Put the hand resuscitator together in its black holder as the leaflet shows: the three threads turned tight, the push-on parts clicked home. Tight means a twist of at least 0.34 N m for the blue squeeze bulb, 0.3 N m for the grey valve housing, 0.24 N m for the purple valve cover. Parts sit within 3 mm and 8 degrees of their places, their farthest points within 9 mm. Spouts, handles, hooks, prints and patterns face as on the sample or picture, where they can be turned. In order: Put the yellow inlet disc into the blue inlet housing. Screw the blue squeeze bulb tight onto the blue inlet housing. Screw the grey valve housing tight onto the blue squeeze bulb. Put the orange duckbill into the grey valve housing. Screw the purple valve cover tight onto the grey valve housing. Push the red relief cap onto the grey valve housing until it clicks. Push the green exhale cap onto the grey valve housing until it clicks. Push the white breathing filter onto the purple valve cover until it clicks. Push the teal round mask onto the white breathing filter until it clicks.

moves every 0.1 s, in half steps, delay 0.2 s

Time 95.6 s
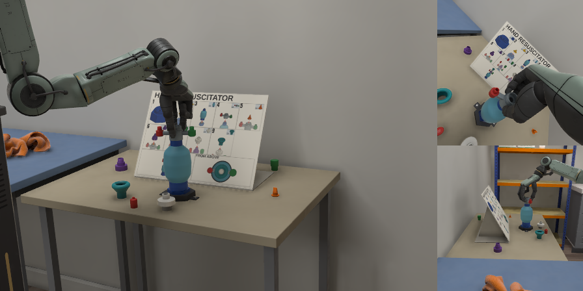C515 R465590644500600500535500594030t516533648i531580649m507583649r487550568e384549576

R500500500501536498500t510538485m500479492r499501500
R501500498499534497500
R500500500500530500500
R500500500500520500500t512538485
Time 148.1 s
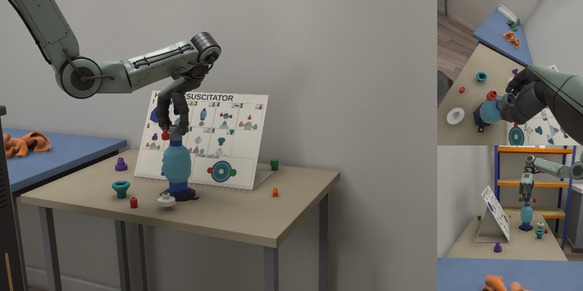C515 R466589644501600500430500571037t519528649i530584650m508585650r487548579e413541589

Rt501515496i499494498m500493497r500500497
Rt502524493i499489497m499488495r500500496
R500500500500518500500t504536487i498482495m499482493
R498500499500540500500t504537485i498481494m499481492r500500497
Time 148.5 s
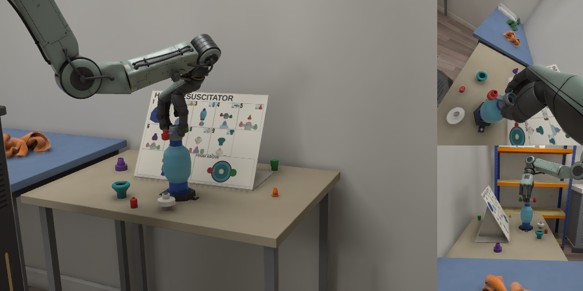C515 R466589644501600500430501572032t520531648i531582650m508583650r487548577e413541589

R498500499500564500500t505539485i497479494m499478492r500500497
R498500499500582500500r500500497
R498500499500586500500r500501497
R497502501501584498500t505539484r500501497
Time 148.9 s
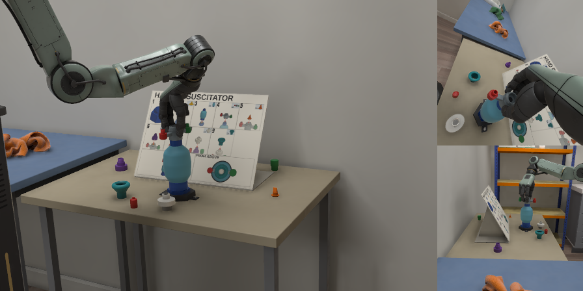C515 R466589644500600499469501595031t519532648i531581650m507582650r487548573e402546583

R499502502501580498500
R500502500501574498500i498479493r500501497
R500502500501568498500
R498502499498558499500
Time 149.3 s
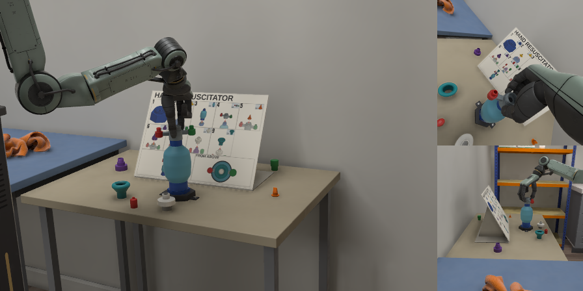C515 R465590644499600500523500597030t519532648i531581650m507582650r487549570e386549577

R500500500498546499500r500502499
R500500500501540498500
R500500500501536498500
R500500500498528499500t508538485i496481494m500479491
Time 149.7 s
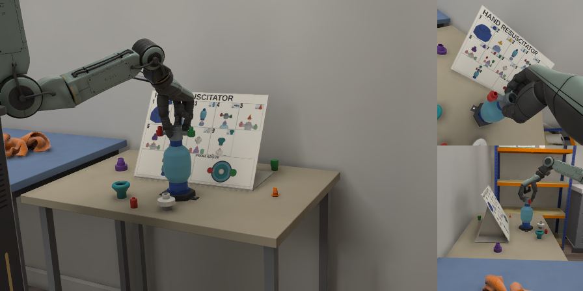C515 R465590644500600500560500580030t517532648i532580650m507583650r487551568e378549573

R500500500498518499500
R500500500500514500500t511537486i496482494
R500500500500514500500
R500500500500514500500
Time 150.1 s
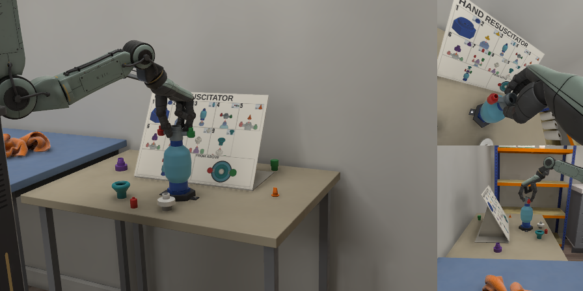C515 R465590644500600500574500567030t514532648i531580649m509583650r487552567e377549572

R501500498500514500500t512536487i497483495m499479492
R501500498500512500500
R500500500500512500500
R500500500500514500500t513536487
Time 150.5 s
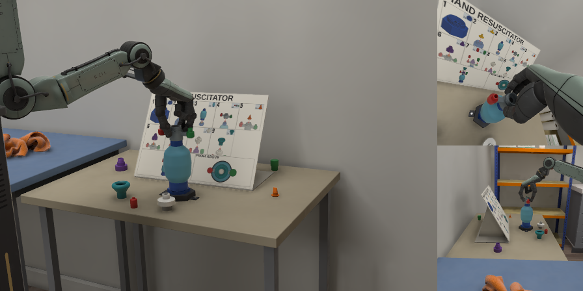C515 R465590644500600500579500561030t515532648i531580650m509583650r487552567e376549572

R500500500500514500500
R500500500500514500500
R500500500500498500500
Rt515536487
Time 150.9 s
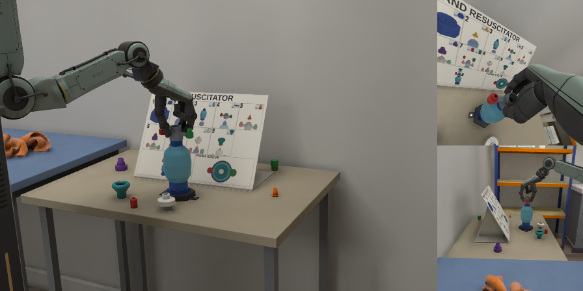C515 R465590644500600500584500554030t515532648i532580650m509583650r487552567e376549572

hold
hold
hold
R500500500500508500500t515535487
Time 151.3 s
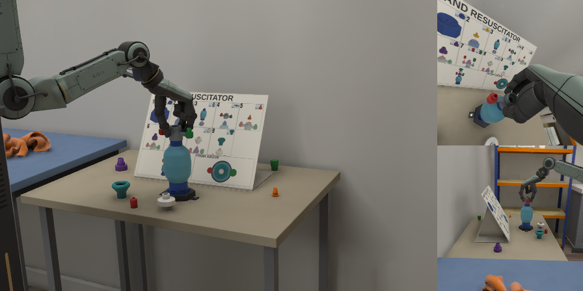C515 R465590644500600500583500556030t516532648i532580650m509583650r487552567e376549572

R501500498500512500500m498480492
R501500498500514500500
R500500500500514500500
Rt515535487
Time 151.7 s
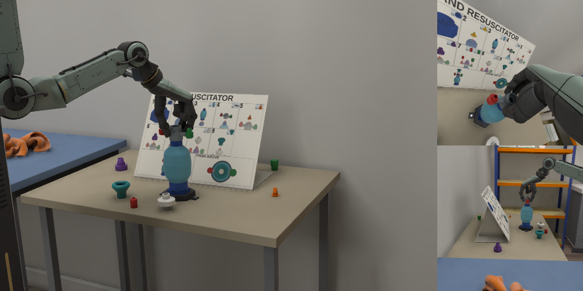C515 R465590644500600500586500552030t517532648i532579650m508583650r487552567e376549572

R501500498500506500500
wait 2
Rt509518496i498492498m500489497
R501498498t499500500i500499500m500499500
Rt500499500i500501500m500501500
hold
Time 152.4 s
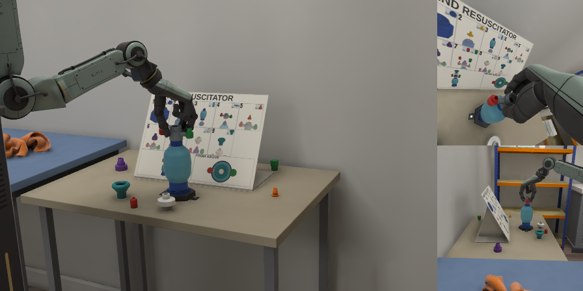C515 R465589644500600500587500549031t517531648i532579650m508583650r487552567e376549572

Rt501501500i500501500m500501500
Rt501500500i500501500
Rt501496500i500505500m500504500r500500501
Rt503491500i499510500m500509499r500498505
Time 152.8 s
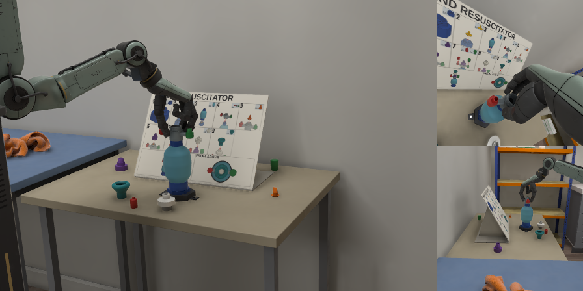C515 R465589644500600500588500548035t516529648i532581650m508586651r487552567e376549572

Rt503493500i499510500m500507499r500497508
Rt502497500i499504500m500502500r500497508
R500498500m500498500r500499506
R500484500m500497500r500500504
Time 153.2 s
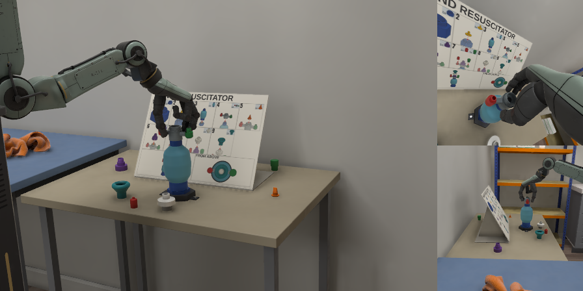C515 R465589644500600500588500548050t519522648i531591650m508592650r487548576e376549572

R500468500t501501500
R500462500r500500502
R500466500m500499500
R500478500
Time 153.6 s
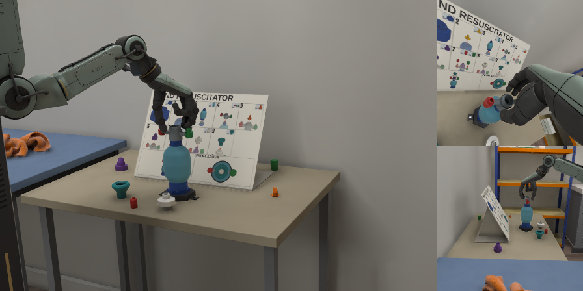C515 R465583644500600501588499548048t520523648i531590650m508590650r487549579e377549572

hold
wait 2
Rt500499501i500501501m500499500
Rt500492502i498510502m499490496
Rt500479502i495522502m498474476
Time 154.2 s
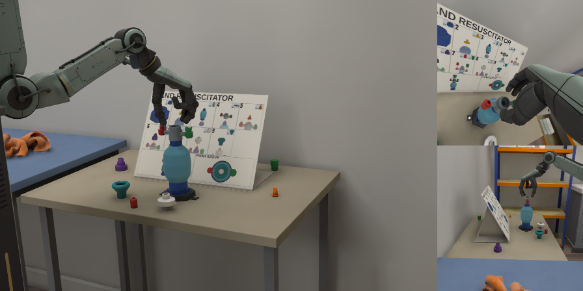C515 R465581644500600500588500548049t519522649i531591651m508589650r487549580e378549573

Rt500471499i494525499m499466453
Rt500474497i491523496m501476448
Rt500484497i493514496m501492468
Rm501499487
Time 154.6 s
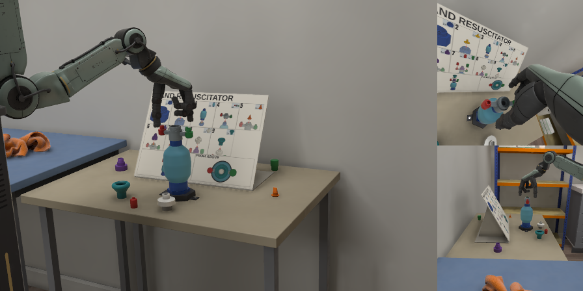C515 R465581644500600500588500548072t519494649i524618650m507554604r487549580e378549573

Rm500500496
hold
hold
hold
hold
